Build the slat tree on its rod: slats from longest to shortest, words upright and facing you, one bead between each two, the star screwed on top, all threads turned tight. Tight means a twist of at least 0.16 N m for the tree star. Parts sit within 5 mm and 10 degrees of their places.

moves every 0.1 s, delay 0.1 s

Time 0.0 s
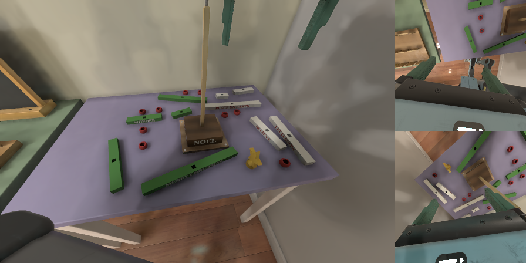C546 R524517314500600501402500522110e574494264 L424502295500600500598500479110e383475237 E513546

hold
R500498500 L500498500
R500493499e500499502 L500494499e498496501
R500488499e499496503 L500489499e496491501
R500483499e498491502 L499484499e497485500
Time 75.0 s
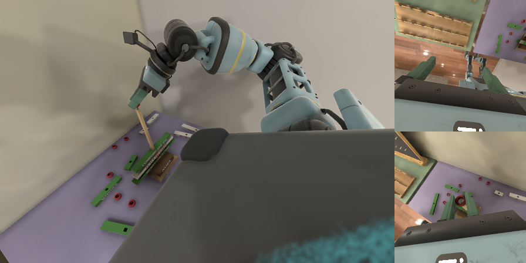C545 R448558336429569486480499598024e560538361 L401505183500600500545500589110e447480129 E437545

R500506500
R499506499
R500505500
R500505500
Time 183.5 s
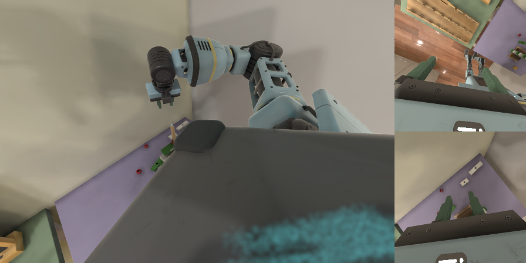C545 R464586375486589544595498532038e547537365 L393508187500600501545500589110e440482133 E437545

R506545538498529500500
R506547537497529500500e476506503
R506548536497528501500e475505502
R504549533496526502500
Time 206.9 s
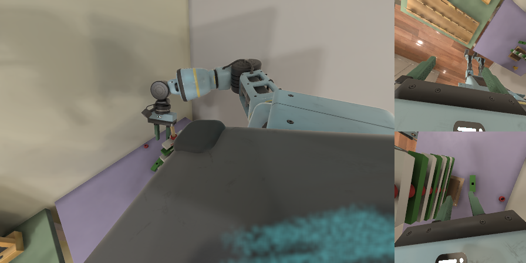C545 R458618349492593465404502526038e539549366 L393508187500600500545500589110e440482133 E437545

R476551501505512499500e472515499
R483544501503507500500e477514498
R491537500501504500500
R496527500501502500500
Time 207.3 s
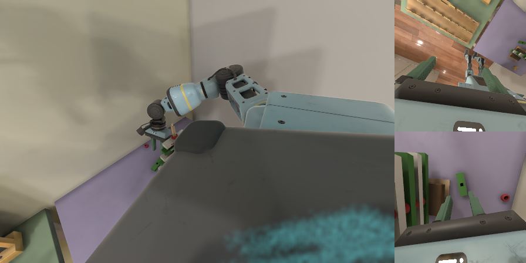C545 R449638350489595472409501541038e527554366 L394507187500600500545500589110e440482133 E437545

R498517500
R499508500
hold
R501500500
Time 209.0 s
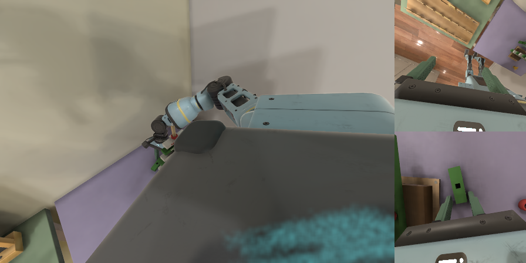C545 R449656350488596473409501541038e521564364 L394507187500600500545500589110e440482133 E437545

hold
hold
hold
R500497500
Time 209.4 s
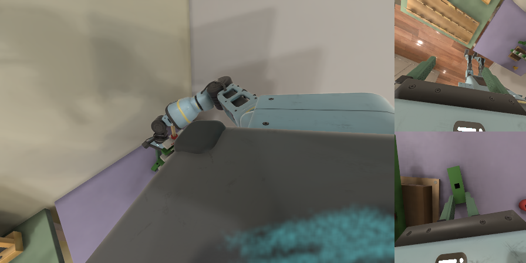C545 R449657350488596473409501541024e521564363 L394507187500600500545500589110e440482133 E437545

R499486500500499500500
R499472499500497500500e504485503
R497460498500490500500e502481503
R495455497500482500500e498482502
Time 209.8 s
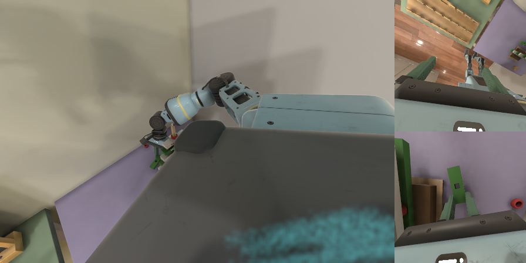C545 R448648349489596472407501538024e522561364 L393507187500600500545500589110e440482133 E437545

R494459496500475499500e490486500
R492467495500470499500e483489498
R491475495500469500500e479492497
R492480496500469500500
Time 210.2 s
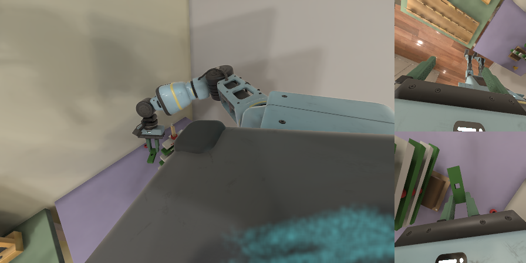C545 R445632348501596470400501499024e518554364 L393507187500600500545500589110e440482133 E437545

R494481496500469500500
R494480497500469500500
R496480499500468499500
R498478500500468500500e484489495
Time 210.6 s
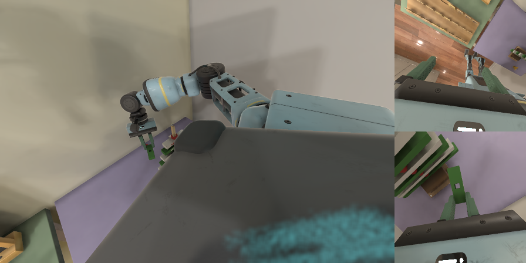C545 R443623346515595474411501454024e510552363 L394507187500600500545500589110e440482133 E437545

R499475500500469500500e489486496
R501474501500469500500e490487496
R503473502500469499500e492488497
R504470503500469499500e496486498
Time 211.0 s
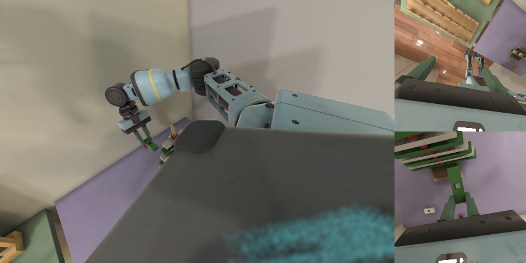C545 R442612347526595483442501418024e504547361 L393508187500600500545500589110e440482133 E437545

R506470502500469499500e499487499
R507467502500469500500e501484499
R509468502500468499500e502483499
R510468500500468499500
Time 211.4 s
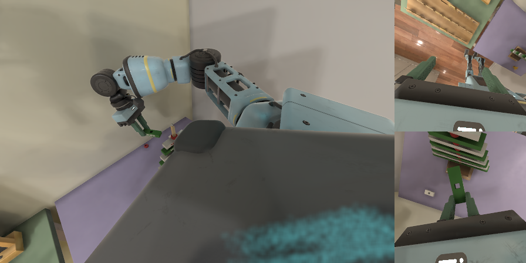C545 R445598348531595497486501401024e503541360 L393508187500600501545500589110e440482133 E437545

R512467498500469499500e510481501
R513465497500469500500e512470499
R516465495500469500500e515467498
R518466492500470500500e518469498
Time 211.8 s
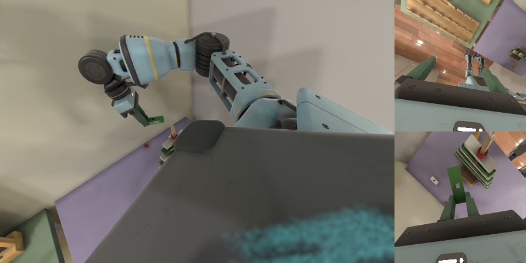C545 R450583347530595512534501406024e507531360 L393508187500600500545500589110e440482133 E437545

R521472488499472499500e520474498 Le500500500
R523479485499475499500e522478498
R525491482500481500500e521490501
R524499481500488500500e516497502
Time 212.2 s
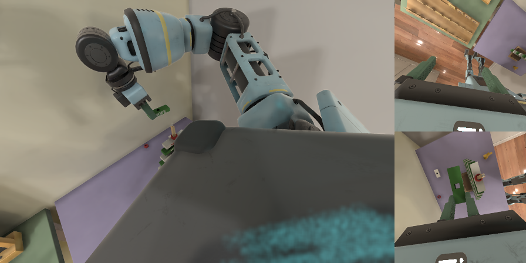C545 R460572341524595522568500427024e517519359 L393508187500600500545500589110e440482133 E437545

R519505484500494500500
R513507489
R506505495
hold
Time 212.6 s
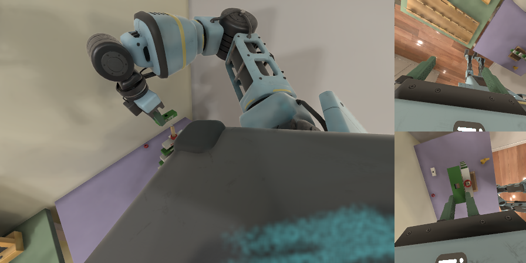C545 R467575335521595524574501433024e522519360 L393508187500600500545500589110e440482133 E437545

hold
hold
R500500499
R501500498500499500500
R503500497
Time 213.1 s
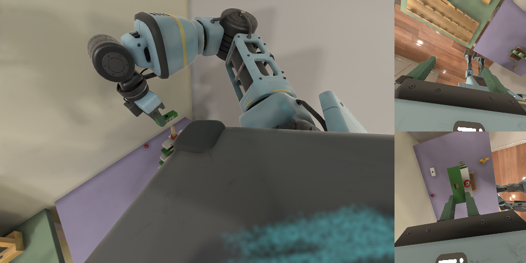C545 R467575335521595524574500433024e522520361 L393508187500600500545500589110e440482133 E437545

R504500497
R504500497499500500500
R504500496
R504500496
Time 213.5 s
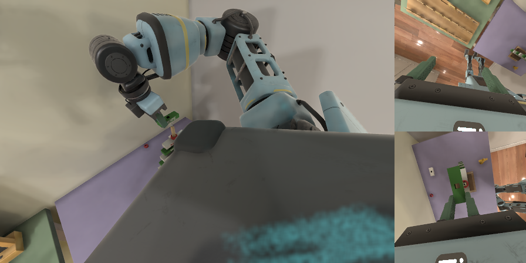C545 R468575334521595523574500433024e523520361 L393508187500600500545500589110e440482133 E437545

R504499496
R504499497
R504500497
R503502497
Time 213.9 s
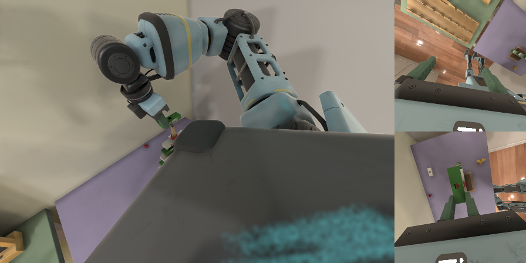C545 R470575332521595523574500433024e524520361 L393508187500600500545500589110e440482133 E437545

R502503498
R501504499
R501505499
R500506500
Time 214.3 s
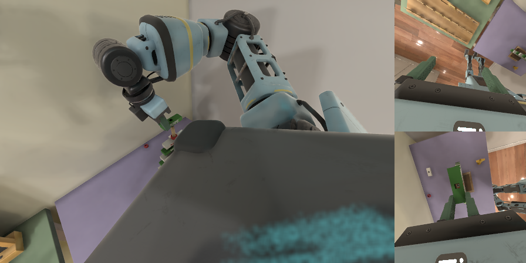C545 R471576331521595523574500433024e524520361 L393508187500600500545500589110e440482133 E437545

R500506500
R500505500
R500505500
R500505500
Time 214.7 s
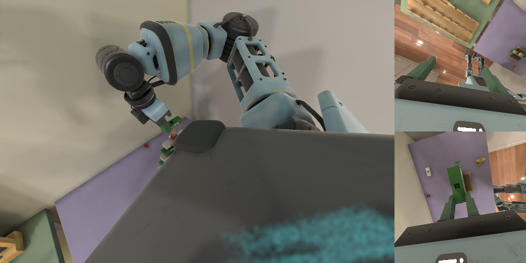C545 R471578331521595523574500433024e523521361 L393508187500600500545500589110e440482133 E437545

R500505500
R500505500
R500505500
R500505500
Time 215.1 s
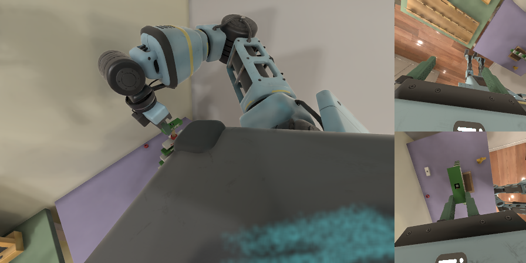C545 R471581331521595523574500433024e523522362 L393508187500600500545500589110e440482133 E437545

hold
hold
hold
R500508500e499501500
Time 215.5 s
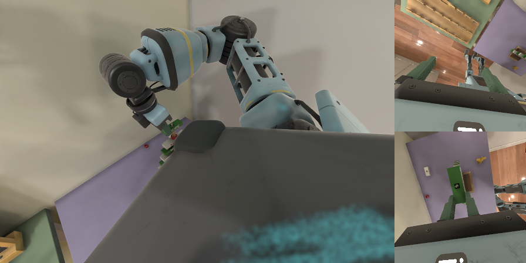C545 R471582331521595523574500433024e523523362 L393508187500600500545500589110e440482133 E437545

R500516500499499500500e498503500
R500518500
R500515500
R501511500
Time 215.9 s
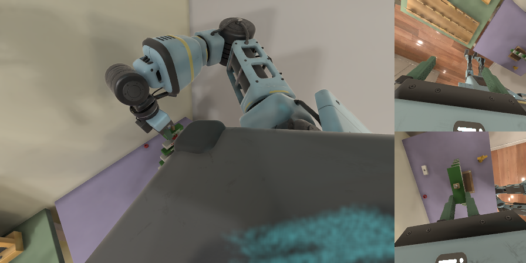C545 R471588331521595523575499434024e523524362 L393507187500600500545500589110e440482133 E437545

R500507500
hold
R500501500
hold
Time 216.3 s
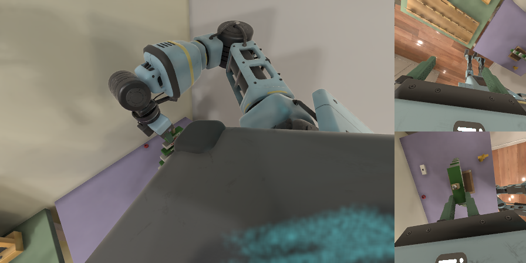C545 R472590331521595523575499434024e522525362 L393508187500600500545500589110e440482133 E437545

hold
R500500500500500500514
hold
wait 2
R496495496
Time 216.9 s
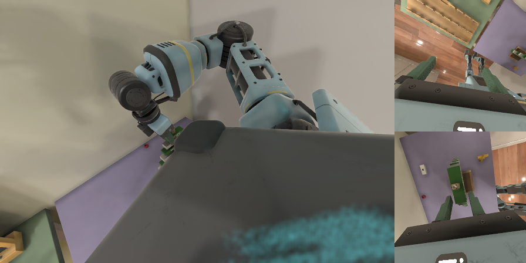C545 R472590331521595523575499434038e522525362 L393508187500600500545500589110e440482133 E437545

R489487490
R481483487500498500500
R475485488501495499500
R472496498502491498500
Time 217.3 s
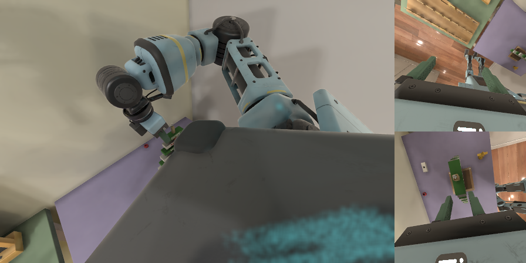C545 R467586328521595523576499435038e517522360 L393507187500600500545500589110e440482133 E437545

R472511513503487498500e478502494
R473526526503483498500e484508498
R473536535504480499500
R472541540505478499500
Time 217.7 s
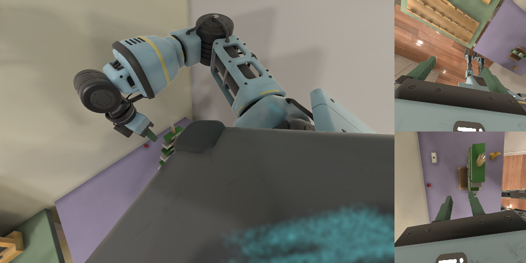C545 R455589332519593530587499450038e507522358 L393508187500600500545500589110e440482133 E437545

R472542541506476499500
R471542541506476499500e491519501
R471542540506477500500e491518500
R471543540505478500500e490520499
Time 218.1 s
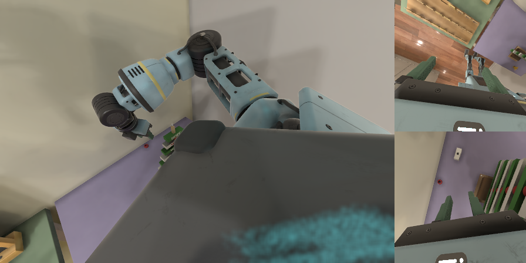C545 R443607349509590542598498482038e503531358 L393507187500600500545500589110e440482133 E437545

R471543540504481501500e488522498
R472542538504484501500e490529499
R475542535503488501500e491535498
R480540528503491501500
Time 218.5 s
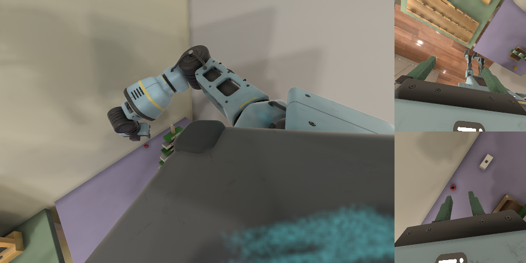C545 R430626366497587548599498510038e497541358 L393508187500600500545500589110e440482133 E437545

R486535520502494502500
R493530511501496501500
R496521506
R498513502
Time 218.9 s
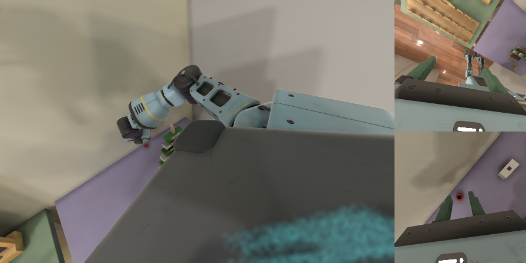C545 R424642376492586550598498519038e493553355 L393508187500600500545500589110e440482133 E437545

hold
hold
hold
R498506502
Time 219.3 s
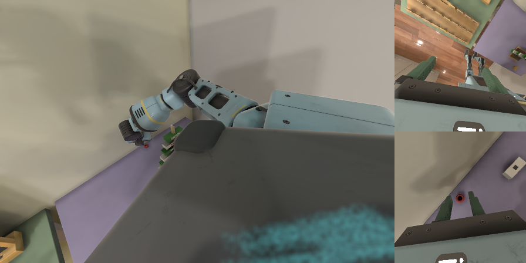C545 R423645376491586550598498520038e492555355 L393508187500600500545500589110e440482133 E437545

R495513504
R496518503
R498518501
R500516501
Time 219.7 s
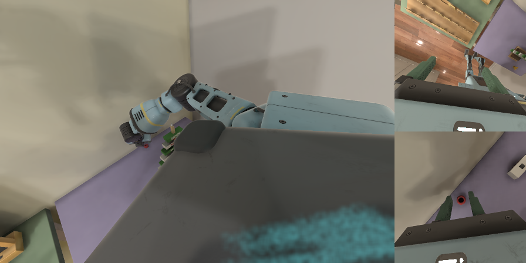C545 R422650377491586550598498520038e490559353 L393508187500600500545500589110e440482133 E437545

R500513500
R500509500
R500506500
hold
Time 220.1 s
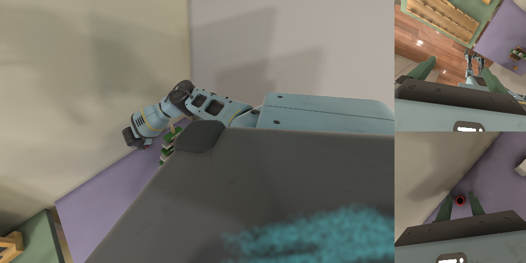C545 R422656377491586550598498520038e489563351 L393508187500600500545500589110e440482133 E437545

R500500500500500500474
R500500500
hold
hold
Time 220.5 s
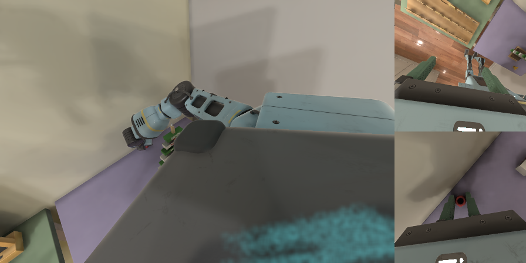C545 R422656377491586550598498520025e489563351 L393508187500600500545500589110e440482133 E437545

R500498500
R501486498e503487505
R503471497e507477509
R506455492500501500500e513470512
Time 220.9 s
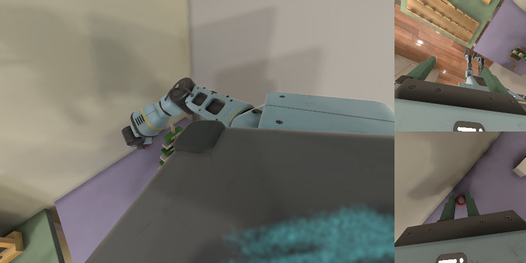C545 R422652377491586550598499520024e489560352 L393508187500600500545500589110e440482133 E437545

R509444487500503500500e517465512
R514441481499505500500e518465511
R518443476499506499500e519468509
R521446472499507499500e517470506
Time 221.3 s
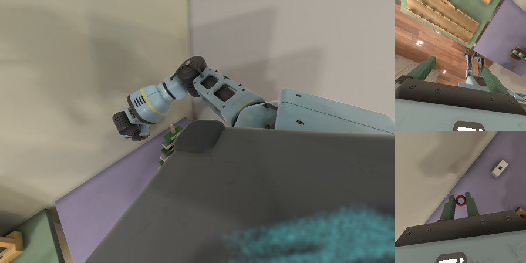C545 R427628370493586550599500515024e496546357 L393508187500600500545500589110e440482133 E437545

R523447469500508500500
R527448468501508499500
R530450469501508499500
R531451469501508499500e514475500
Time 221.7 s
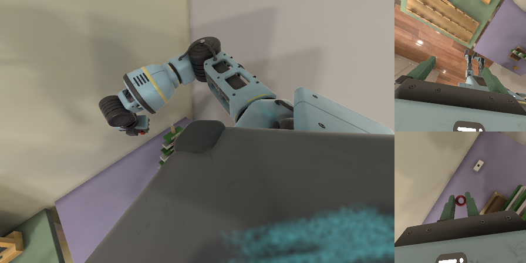C545 R438605357498586551600500504024e504534360 L393508187500600500545500589110e440482133 E437545

R534453469501508499500e514475499
R536454470501509499500e513477499
R537455471500510499500e514478498 Le501500500
R539458472499511499500e516472495
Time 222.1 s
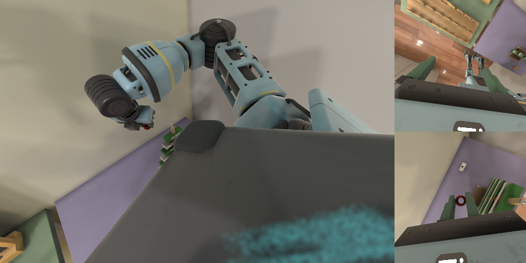C545 R452585344504585552600500492024e510524359 L393508187500600500545500589110e440482133 E437545

R540464473498511500500e518471493
R538478479499509500500
R535494486499506499500
R526503493499504499500
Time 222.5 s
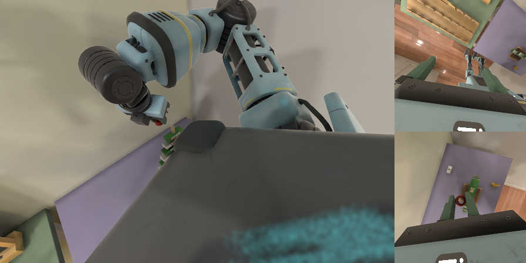C545 R469572334510586550598501479024e518514358 L393508187500600500545500589110e440482134 E437545

R516507497
R507506499
hold
hold
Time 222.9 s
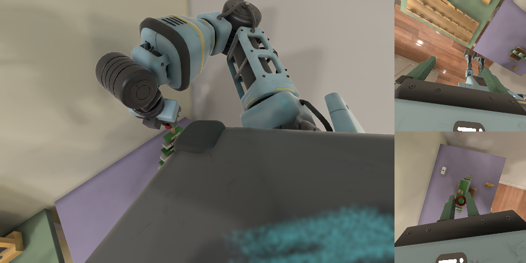C545 R475574332512586549597500476024e522516359 L393508187500600500545500589110e440482133 E437545

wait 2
R500500502
R501500504
R502500505
R502500505
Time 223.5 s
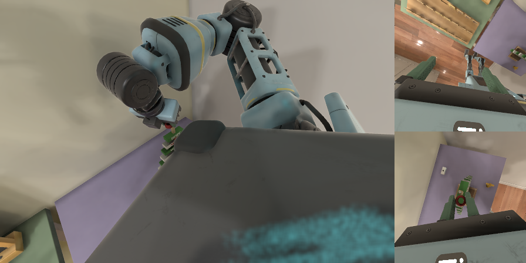C545 R475574333512586549597500476024e523516359 L393508187500600500545500589110e440482133 E437545

R501500505
R501500506
R501500506
R501500505
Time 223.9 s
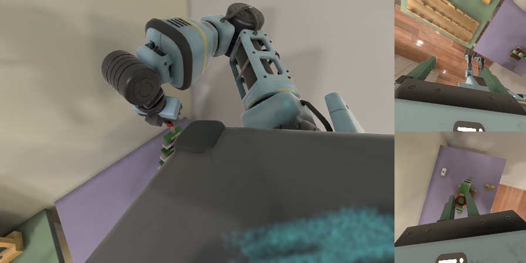C545 R476574335512586549597500476024e525517360 L393508187500600500545500589110e440482133 E437545

R501500505499500499500
R501501504
R501503503500500500500
R501504502
